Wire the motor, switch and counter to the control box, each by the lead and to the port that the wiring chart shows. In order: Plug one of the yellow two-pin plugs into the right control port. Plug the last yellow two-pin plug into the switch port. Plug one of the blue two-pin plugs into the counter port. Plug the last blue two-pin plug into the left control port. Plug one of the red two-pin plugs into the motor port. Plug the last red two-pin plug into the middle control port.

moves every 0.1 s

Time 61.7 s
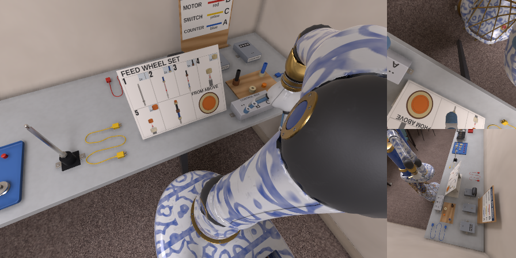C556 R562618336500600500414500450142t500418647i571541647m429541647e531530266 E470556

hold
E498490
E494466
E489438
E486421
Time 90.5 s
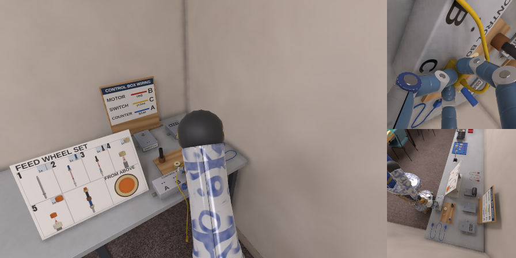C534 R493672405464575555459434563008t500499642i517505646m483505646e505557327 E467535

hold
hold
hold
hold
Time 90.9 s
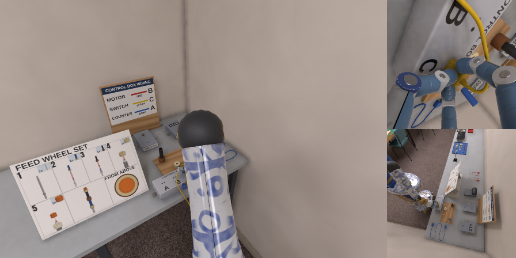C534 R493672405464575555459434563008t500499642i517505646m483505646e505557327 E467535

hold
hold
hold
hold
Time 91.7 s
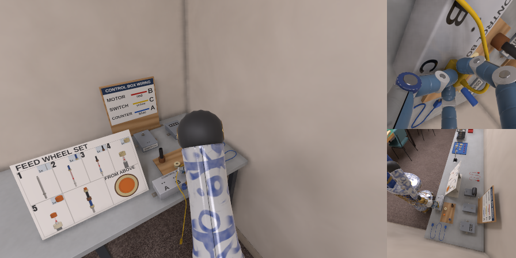C534 R493672406464575556459433563008t500499642i518505646m483505646e505557327 E467535

Rt500477505i504506501m496506501
Rt500475505i505507501m494507501
Rt500485503i505508501m495508501
Rt500489502i503507500
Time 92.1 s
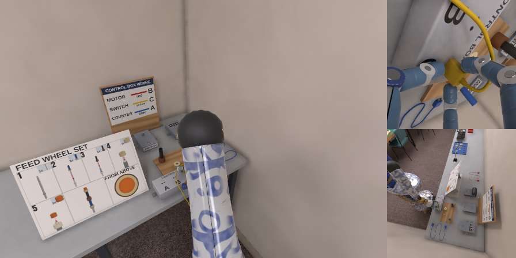C534 R493672406463574556459433562026t500482644i521510646m479510647e505557327 E467535

Rt500489503m499502500
Rt500488503
Rt500487504m501499500
Rt500486505i501501501
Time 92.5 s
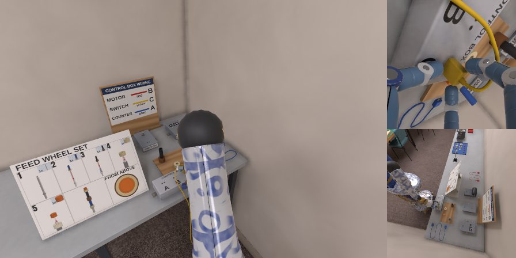C534 R493671406463574556459433562032t500480644i522514646m478513647e505557327 E467535

Rt500486505
Rt500485505
Rt500484505i501500501
Rt500483505
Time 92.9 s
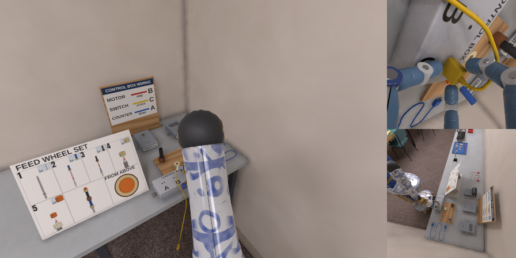C534 R493671406463574556459433562032t500480645i522514647m478512647e505557327 E467535

Rt500482505i500499500
Rt500481505
Rt500480505i500499500
hold
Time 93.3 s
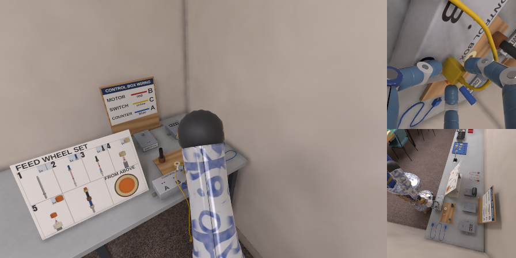C534 R493671406463574556459433562031t500479645i522513647m478512647e505557327 E467535

Rt500479505
Rt500478505
hold
Rt500477505
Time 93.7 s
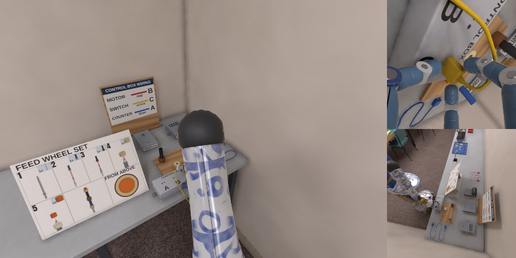C534 R493671406463574556459433562032t500478645i522512647m478512647e505557327 E467535

Rt500477505
hold
Rt500476505
Ri500501500
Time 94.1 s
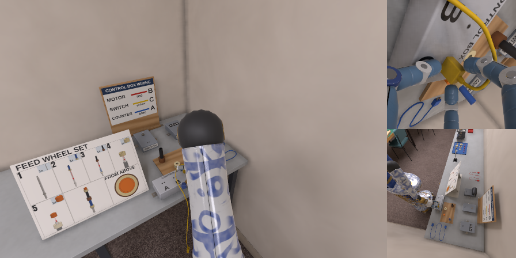C534 R493671406463574556459433562032t500478645i522512647m478512647e505557327 E467535

hold
hold
hold
hold
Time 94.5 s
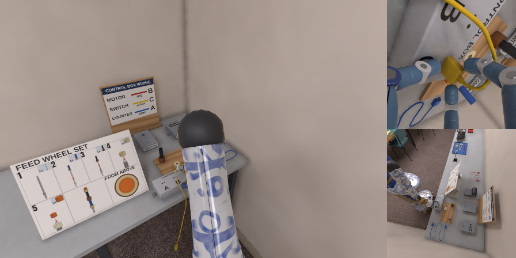C534 R493671406463574556459433562032t500477645i521513647m478512647e505557327 E467535

Rt500476506
hold
Rt500476505i501500499
Rt500476505
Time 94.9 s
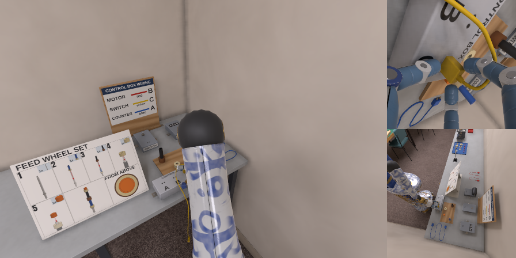C534 R493670406463574556459433562032t500477646i521512647m478512647e505557327 E467535

hold
hold
Ri501501501
Rt500476504
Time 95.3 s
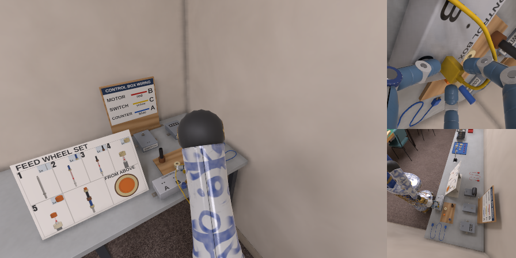C534 R493670406463574556459433562032t500477646i521512646m478512647e505556327 E467535

hold
Ri501501501
hold
hold
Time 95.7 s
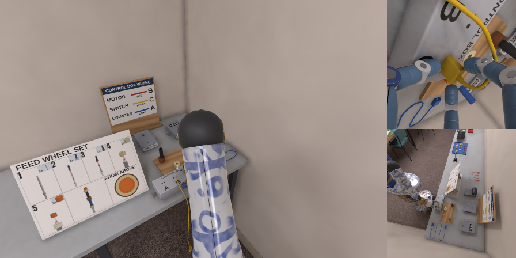C534 R493671406463574556459433562033t500477645i522512647m478512647e505557327 E467535

hold
hold
hold
Ri500501500
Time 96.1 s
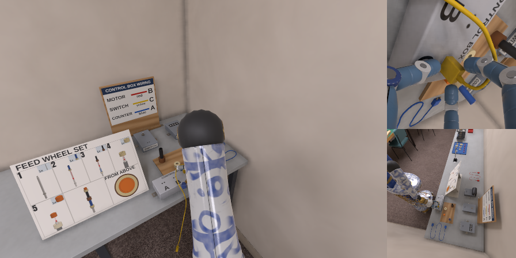C534 R493671406463574556459433562033t500477645i522512647m478512647e505557327 E467535

hold
hold
hold
hold
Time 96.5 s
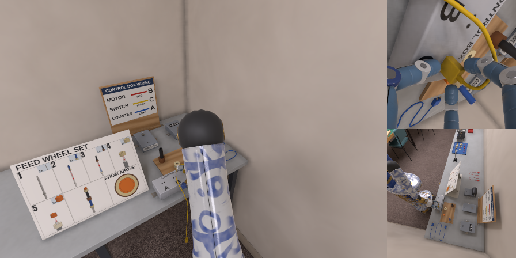C534 R493671406463574556459433562033t500477645i522513647m478512647e505557327 E467535

hold
hold
hold
hold
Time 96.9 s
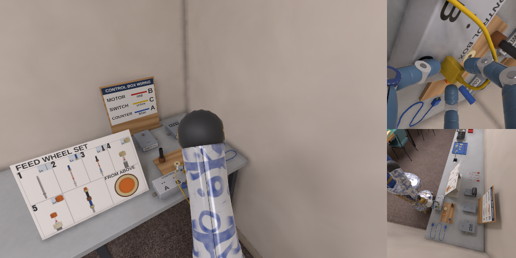C534 R493671406463574556459433562033t500477645i522513647m478512647e505557327 E467535

hold
hold
hold
hold
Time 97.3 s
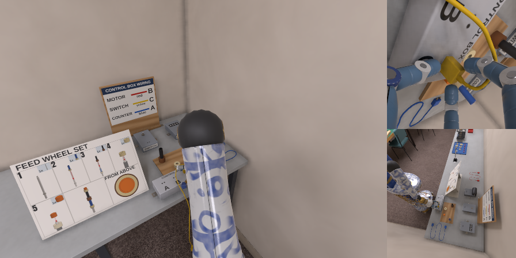C534 R493670406463574556459433562033t500477645i522513647m478512647e505557327 E467535

hold
hold
hold
hold
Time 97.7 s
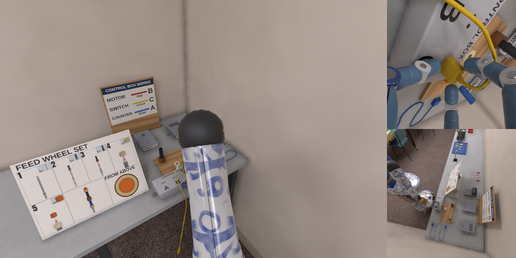C534 R493670406463574556459433562033t500477645i522513647m478512647e505557327 E467535

hold
hold
hold
hold
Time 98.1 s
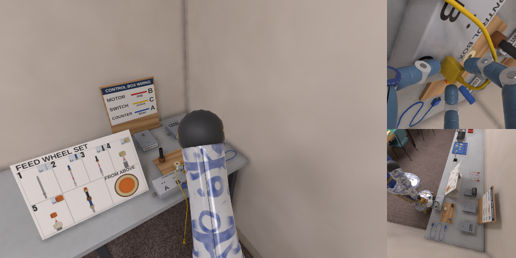C534 R493670406463574556459433562033t500477645i522513647m478512647e505557327 E467535

hold
hold
hold
hold
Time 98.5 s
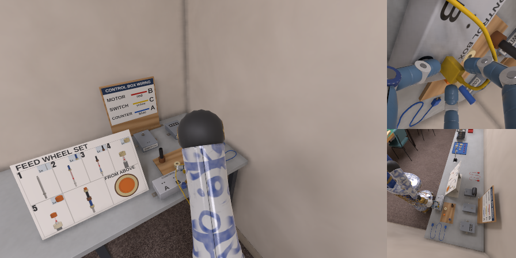C534 R493670406463574556459433562033t500477645i522513647m478512647e505557327 E467535

hold
hold
hold
hold
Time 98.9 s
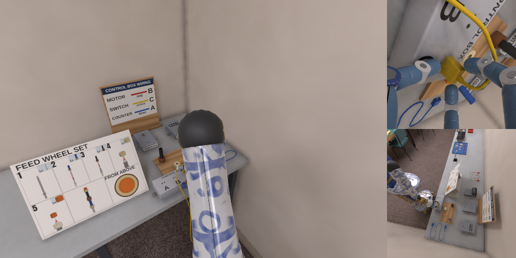C534 R493670406463574556459433562033t500477645i522513647m478512647e505557327 E467535

hold
hold
hold
Ri500500499
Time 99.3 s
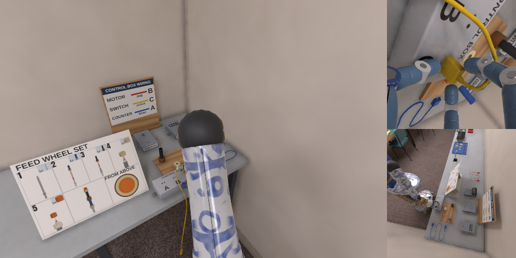C534 R493670406463574556459433562033t500477645i522513647m478512647e505557327 E467535

hold
hold
Ri501501500
hold
